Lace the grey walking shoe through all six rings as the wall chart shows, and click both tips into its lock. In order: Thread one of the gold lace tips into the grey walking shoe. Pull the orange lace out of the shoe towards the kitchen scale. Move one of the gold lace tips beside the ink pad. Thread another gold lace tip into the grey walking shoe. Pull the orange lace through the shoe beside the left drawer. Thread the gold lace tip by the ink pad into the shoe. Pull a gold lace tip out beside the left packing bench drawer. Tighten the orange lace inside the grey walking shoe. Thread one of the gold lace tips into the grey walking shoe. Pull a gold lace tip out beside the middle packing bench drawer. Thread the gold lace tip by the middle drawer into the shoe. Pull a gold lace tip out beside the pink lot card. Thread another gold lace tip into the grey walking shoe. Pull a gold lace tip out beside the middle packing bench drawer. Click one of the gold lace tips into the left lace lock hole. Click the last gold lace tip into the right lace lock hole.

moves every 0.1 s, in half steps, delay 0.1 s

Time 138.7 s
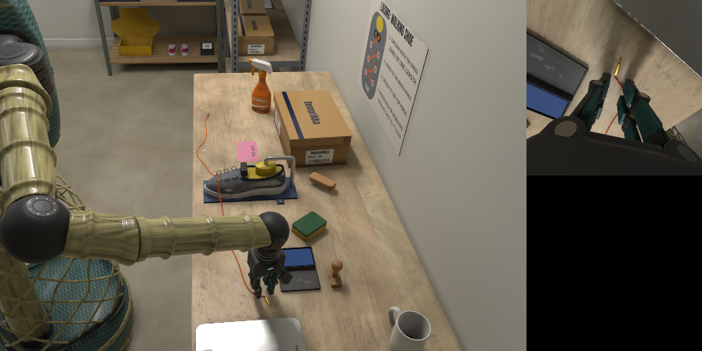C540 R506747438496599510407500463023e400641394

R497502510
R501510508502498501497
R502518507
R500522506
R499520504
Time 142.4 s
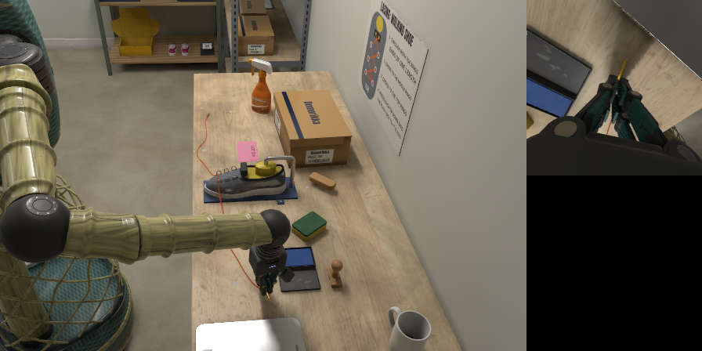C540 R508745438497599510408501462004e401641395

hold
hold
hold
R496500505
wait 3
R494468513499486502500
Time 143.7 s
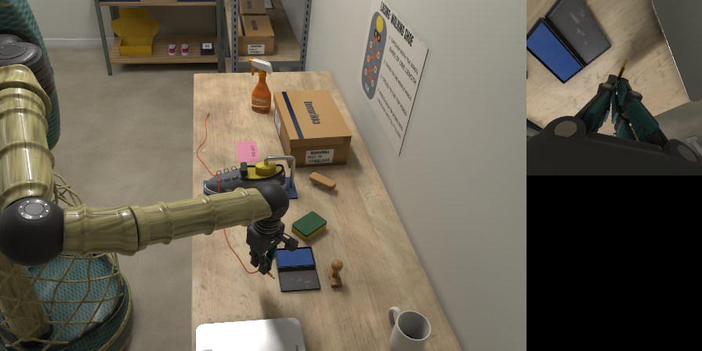C540 R505732446495600506433501426004e399641394

R487496557498418499500
R482500558500420500500
R478504567500422500500
R474506580500426500500
R467506595500428503500
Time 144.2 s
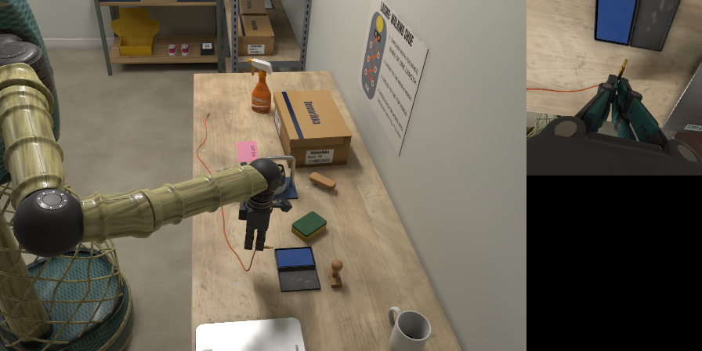C540 R500731462494600500503500400004e406640397

R461504606500430506500
R456500609499434504500
R453498609499438504500
R450494607496442507500
R447490604494448510500
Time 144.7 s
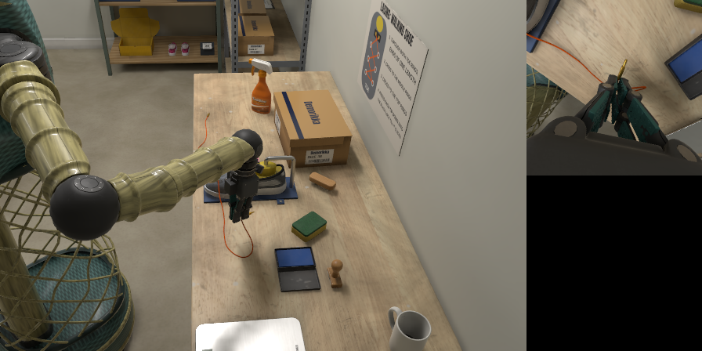C540 R489731490493600493561499421004e419639404

R442486600491454511500
R442484595488460511500
R446484590484462507500
R455488585482464500500
R470496576478466489500
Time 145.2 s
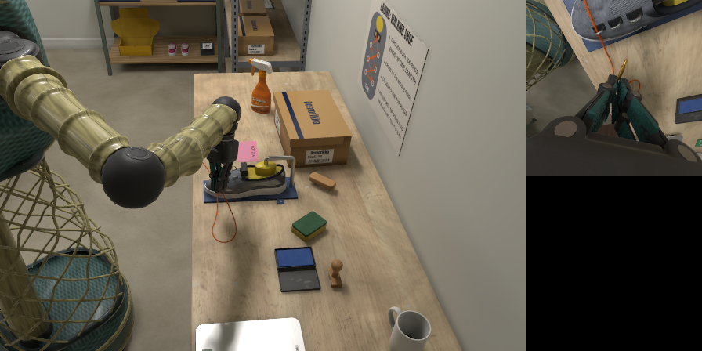C540 R473726517492597478588496453004e439637420

R487506565477466478500
R501512555474466468500
R510514547474468465500e561510583
R513514532482478472500e544514566
R507510519489486483500
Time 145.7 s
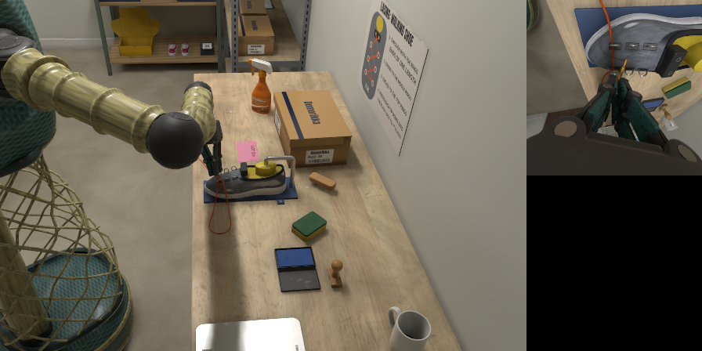C540 R470727534525587458593466485004e459638443

R498500512495492491500
hold
hold
hold
hold
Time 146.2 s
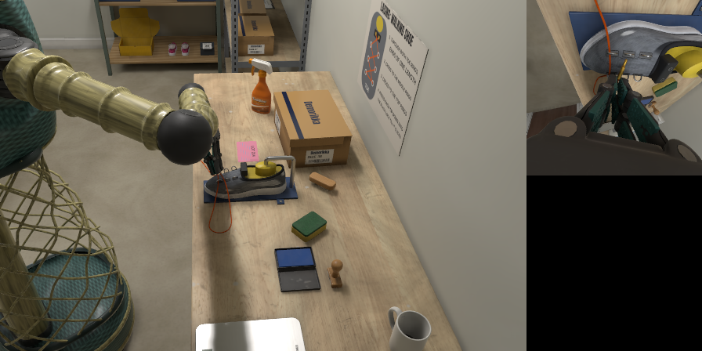C540 R470727536532584456591460491004e462639449

hold
R500498500
R501496498
R503498497
R501500496
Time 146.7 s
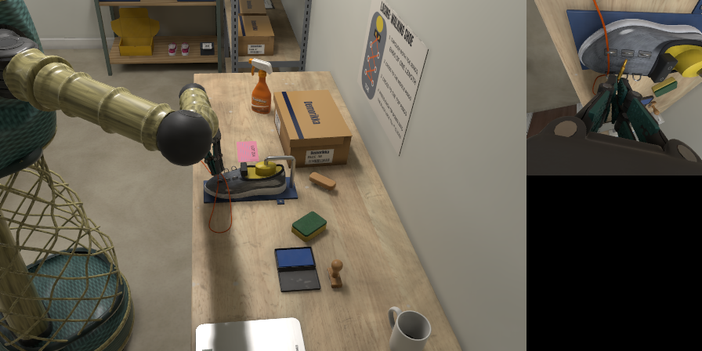C540 R471727536532584456591460491004e462639449

hold
hold
hold
R503504503
R507510504
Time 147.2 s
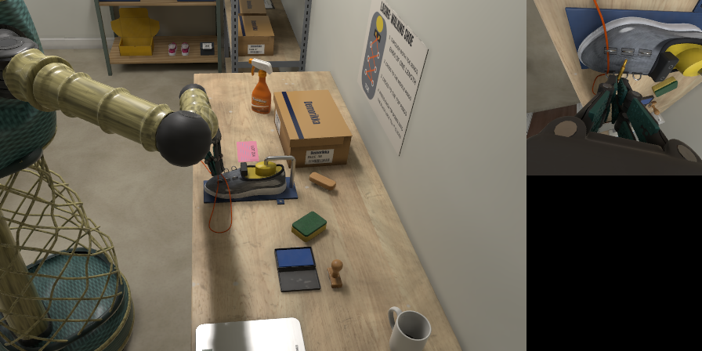C540 R471728535532584456591460491004e462639448

R509516511
R510516519
R509514521
R506512521
R504508514500500500500
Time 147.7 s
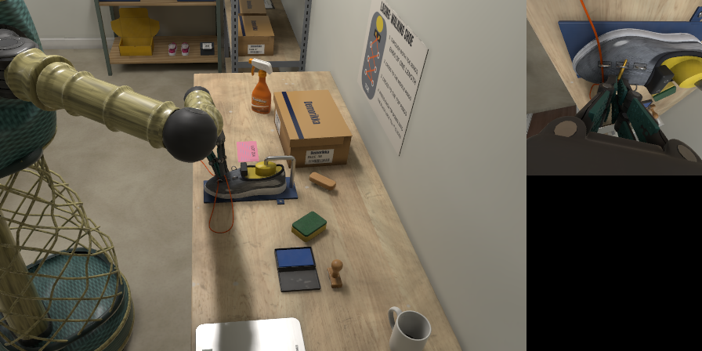C540 R474732539532584456591460490004e464639453

R501504508
hold
R499500502500500500510
R500500500500500500509
hold
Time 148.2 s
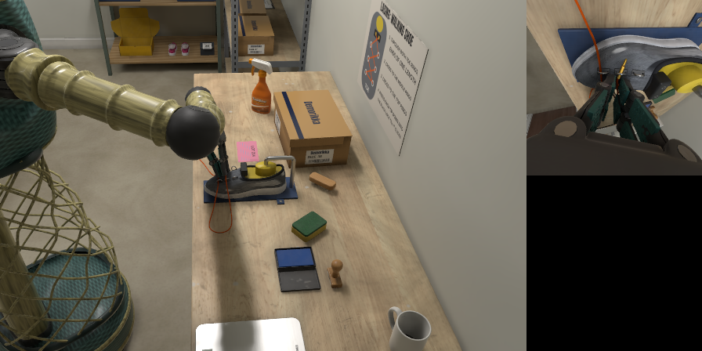C540 R475733541532584456591461490016e466640455

hold
R499496502
R495488506
R491480511
R490474512
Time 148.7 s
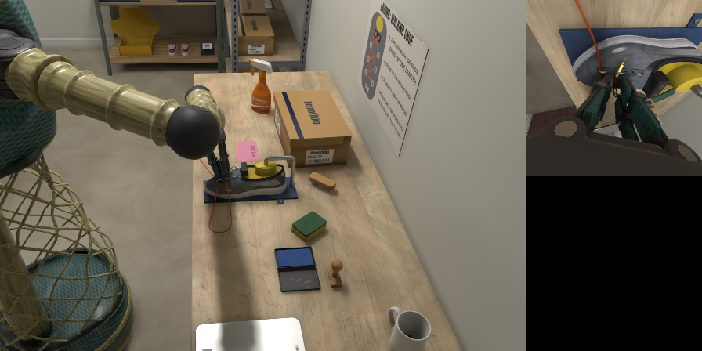C540 R474731541532584456591461491015e466639455

R490474515499500502500
R494488523495490506500
R499506536492482509507
R506520549491478511500e531482565
R510528553491478511517e534470581
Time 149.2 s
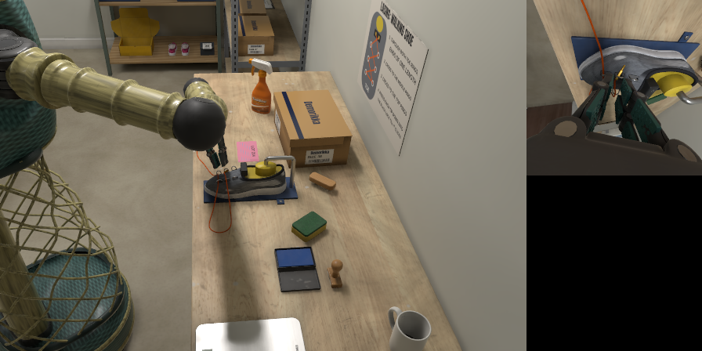C540 R473729548531584455594465500020e468638461

R511524543494486508500e525480563
R508520528e515496538
R504512514e506504515
R502502504e500500503
hold
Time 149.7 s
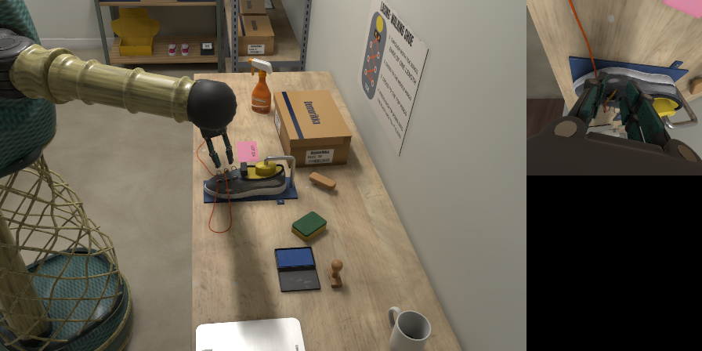C540 R475734556531584455595469509033e474634475

hold
hold
hold
R499498502
R497498503
hold
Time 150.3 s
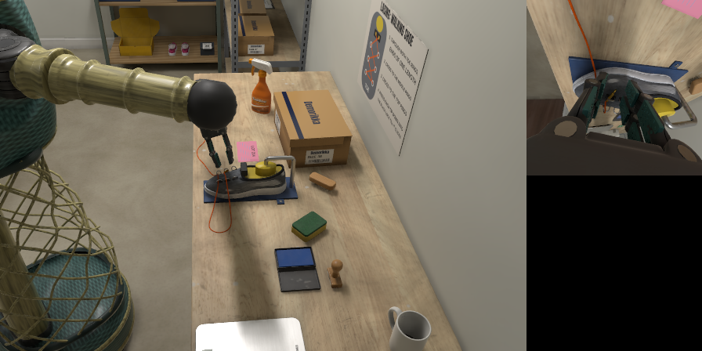C540 R475734556531584455595469509033e474634475

hold
hold
R501502498500500500496
R504506495500500500488
R506512492
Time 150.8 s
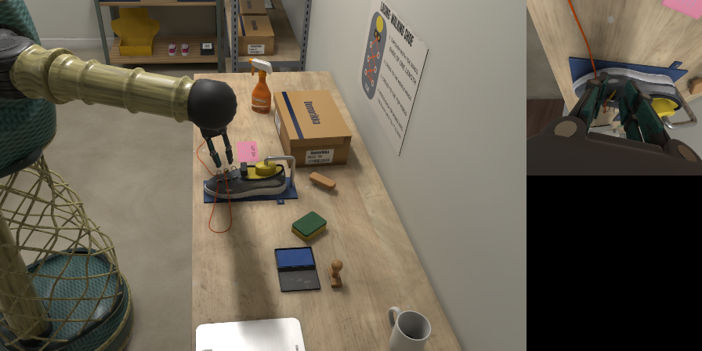C540 R476735556531584455595469509024e474634475

R509516492
R508516491
R505512491
R502508494
R501506496
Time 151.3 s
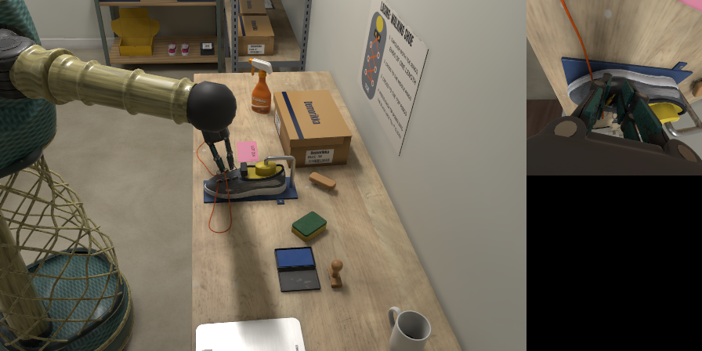C540 R478738554532584455595469509020e474635474

hold
hold
R500500497500500500480
hold
hold
R497500500
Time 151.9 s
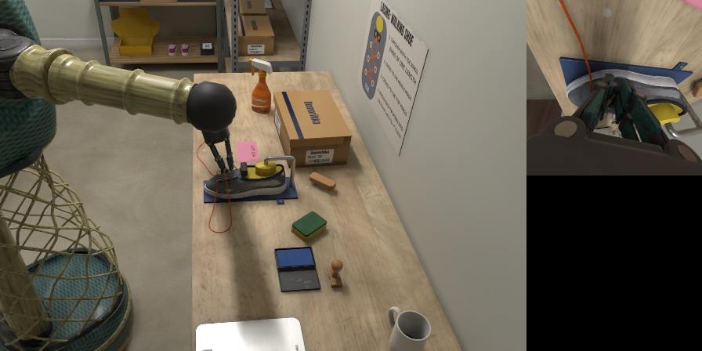C540 R478739554532584455595469510005e474635474

hold
hold
hold
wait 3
R499500507
R497500516502502501500
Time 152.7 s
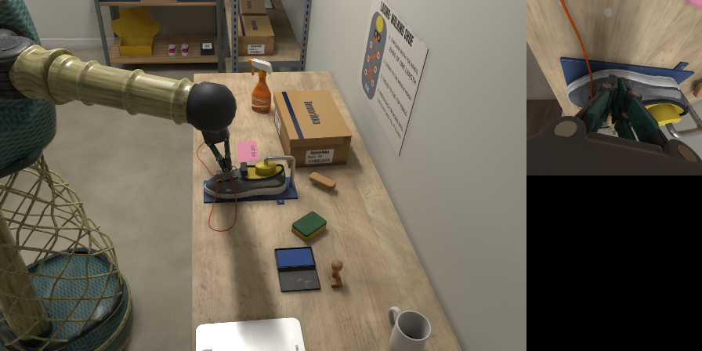C540 R478739554532584455595469509004e474635474

R496498533507506504500
R495492553512510507500e506502521
R491482573523520516500e504504517
R488474586532530524500e502500507
R486468595536534525500e502498507
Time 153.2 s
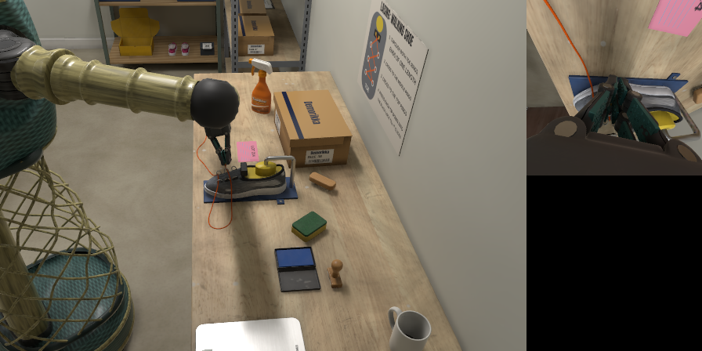C540 R476737565522589461597475498004e475636479

R486468598536532522500e502502510
R483466601531524519500e506500524
R480466605525516513500e512498542
R475464607516508506500e515496560
R473464610512500502500e515494578
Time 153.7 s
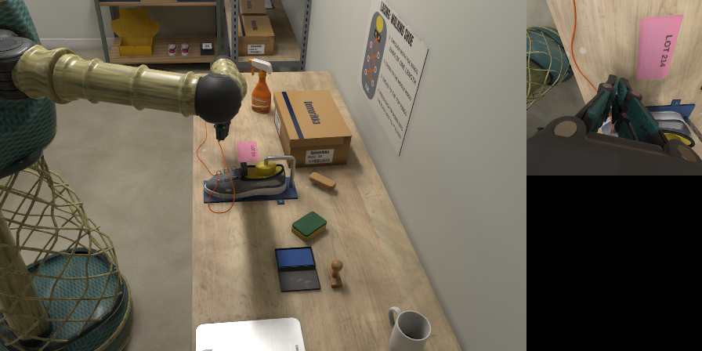C540 R472729591497599486595498470004e477635486

R470464611508496499500e514492590
R471466609507496498500e511492590
R471462609508496496500e508490587
R474462609508498496500e504486589
R471464609507498498500e500488594
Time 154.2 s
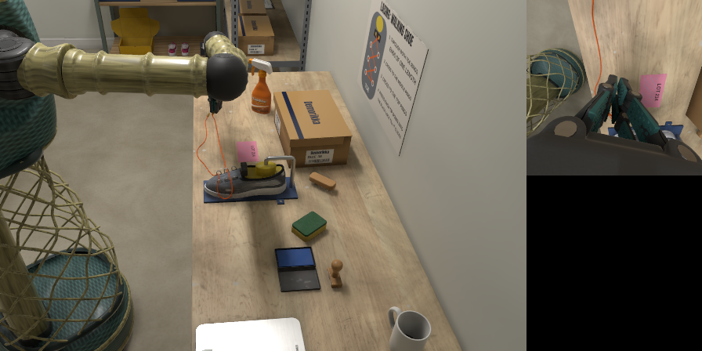C540 R465719621498600493596500472004e480633509

R472468605507496498500e496494588
R476466600507496498500e493488586
R478474589506498500500e491490579
R483486570e491500563
R492504550
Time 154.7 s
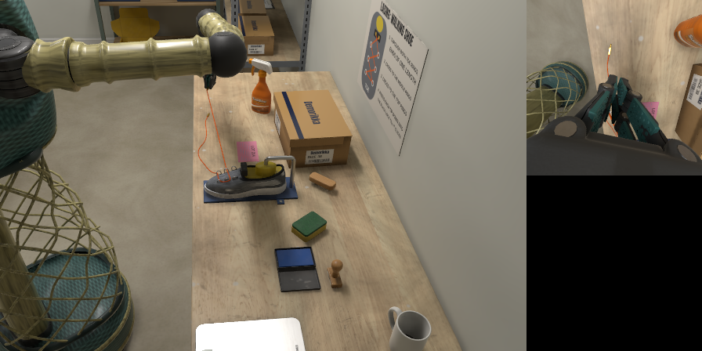C540 R458710648499600498597500474004e479630534

R511544512
R526578475e505536478
R537598456503502500500e506548461
R540596458501508498500e505548460
R547590469501520498500e502542476
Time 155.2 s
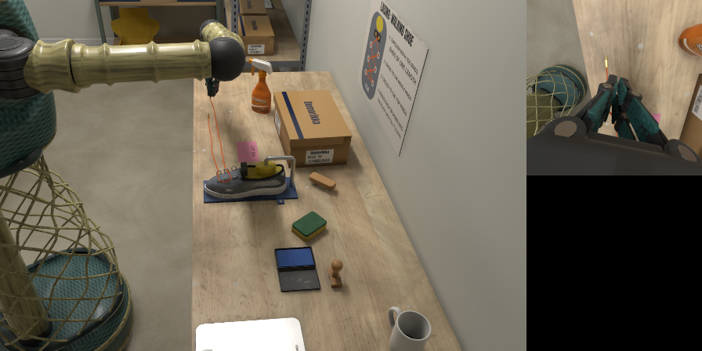C540 R462724650499600499597501474004e478637535

R549584481501530498500e499540492
R552578494500540500500e497542500
R551566504500542500500e495538509
R537552512500528497500e494530516
R520536517
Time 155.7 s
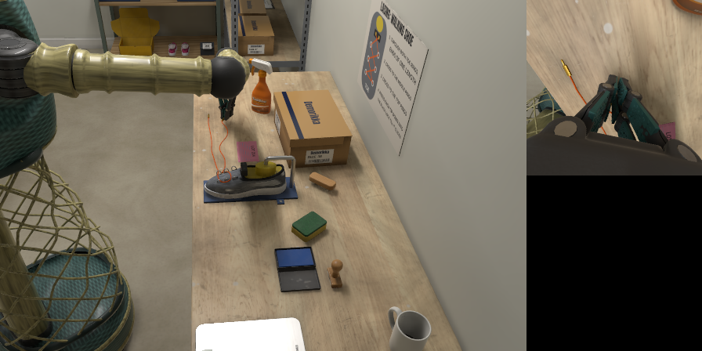C540 R475746646498600499585501447004e478648533

R507518514501502498500
R503508505
R502502501
hold
hold
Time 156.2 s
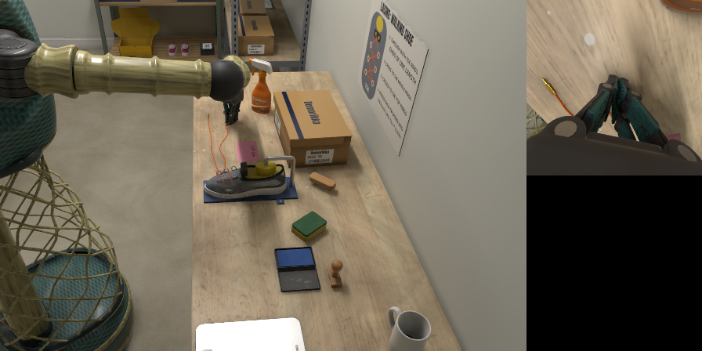C540 R479752648499600500582500443004e477651536

hold
R499500502500500500514
hold
hold
hold
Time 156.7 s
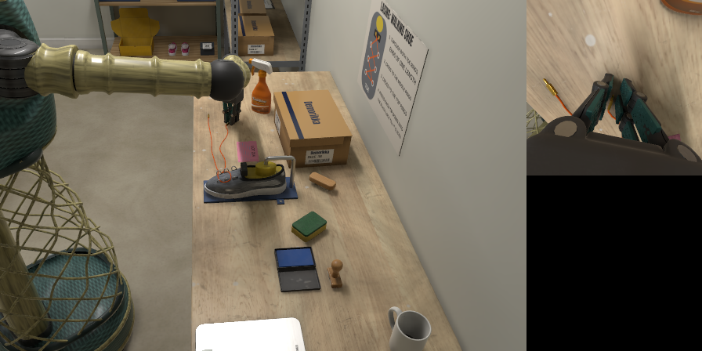C540 R479752648499600500582501443020e477651537

R500492497
R500478494497502500500
R496458483496510502500e504482485
R493442468496518505500e508472462
R493440442495530506500e510470438
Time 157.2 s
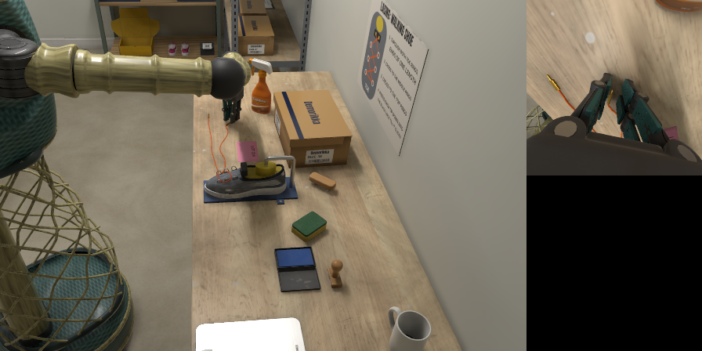C540 R478747647499600498580500441020e478649535

R490450419495542506500e510472417
R490460400495552506500e507478399
R487468390496558507500e502484389
R485472383496560507500e495488378
R487474382495562509500e489488376
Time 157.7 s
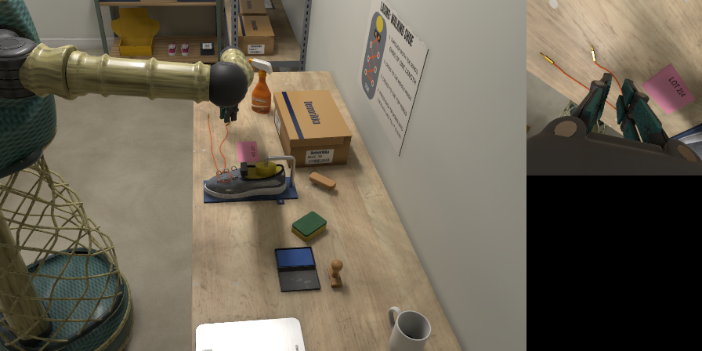C540 R476735624493600497550501413020e480642511

R488474380495564509500e482488372
R491474383498564509500e473492368
R495472384499566510500e464490363
R500476382501570511500e453492359
R507476383503572513497e442494355
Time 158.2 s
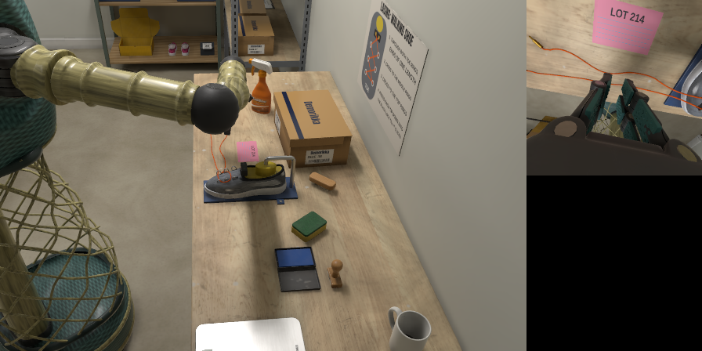C540 R474728592485599503493502400020e474639475

R509476383504574511497
R508478384505572509500
R506482390506568505500
R505492400508560499500
R505506413515552489500
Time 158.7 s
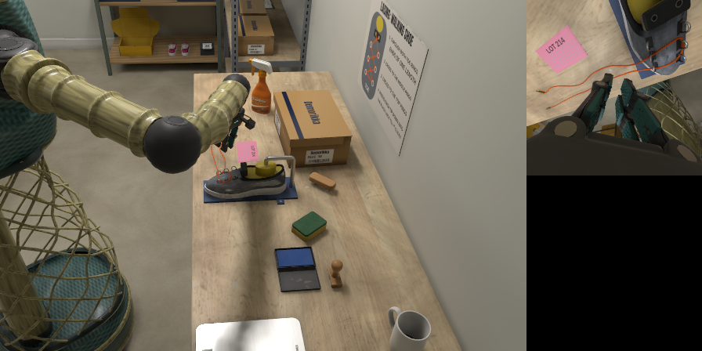C540 R476722561484597520432504427017e455637437

R503518427518540479500
R500526438517530470500
R499524455514522470500
R499518470511514478500
R499510486507508488500e474494478
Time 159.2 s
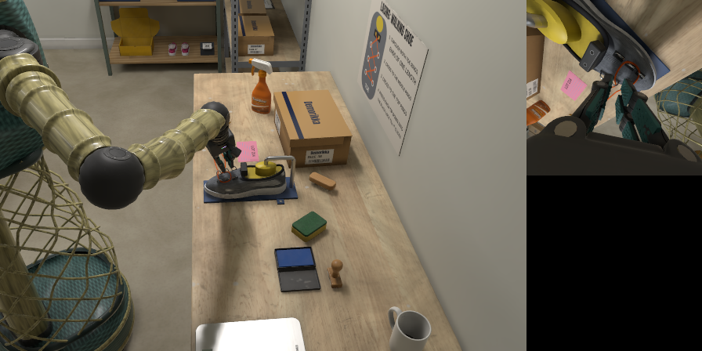C540 R477726541512593536414528458017e431638413

Re492492494
R498500499500500497500
hold
R499500502
hold
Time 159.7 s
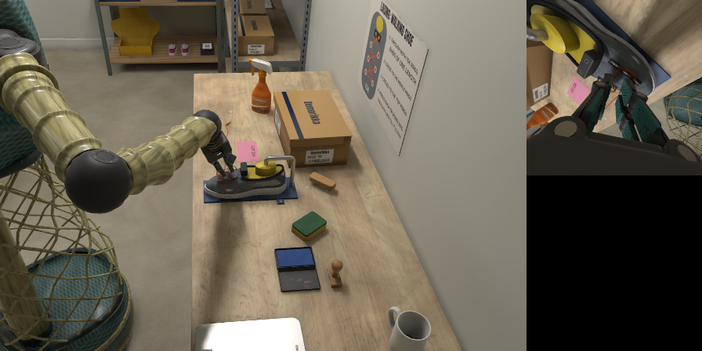C540 R477728539519590538414534462017e428637410

R502502504500506503500
R506504505502516507500
R509508511505522509497
R513514513505524509500
R511516512503520505500
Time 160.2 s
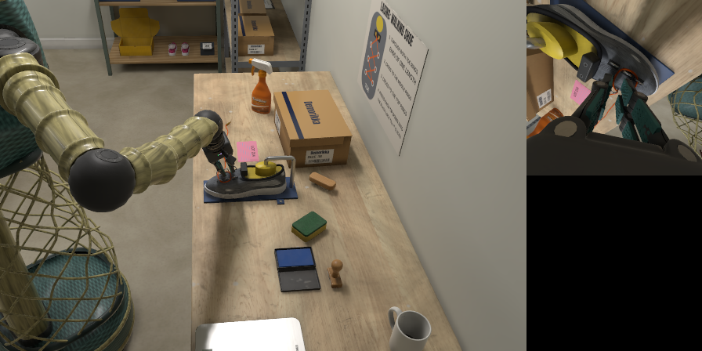C540 R478729540519591538409531471017e430637412

R506512508
R500506503
R499502502500500500500
hold
hold
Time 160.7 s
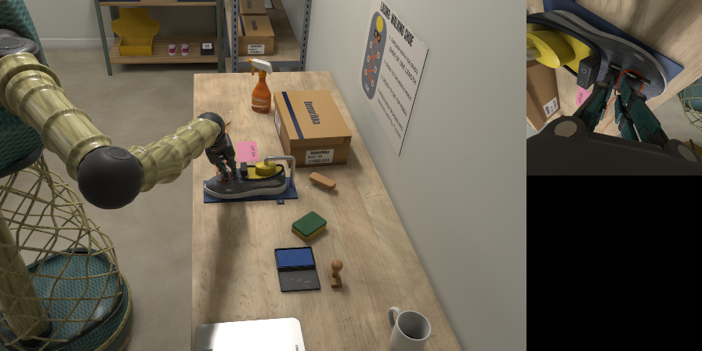C540 R480731542520590538406529480014e432638414

R499502502500500500486
hold
hold
hold
R499498502
R498494499
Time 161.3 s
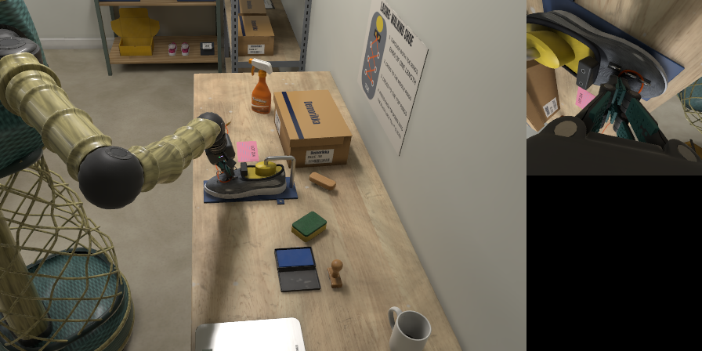C540 R480732542520591537406529480001e432638414

R497488497
R495480493
R492474491
R490472487
R490472487
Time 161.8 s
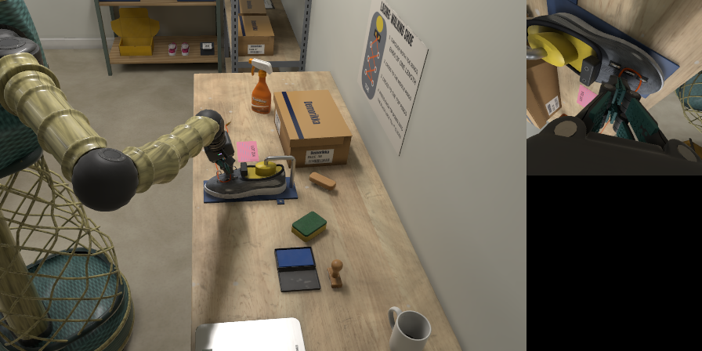C540 R479728541520590538406529480001e430637412

R487476494
R486482501
R485488508
R484494513
R487498513
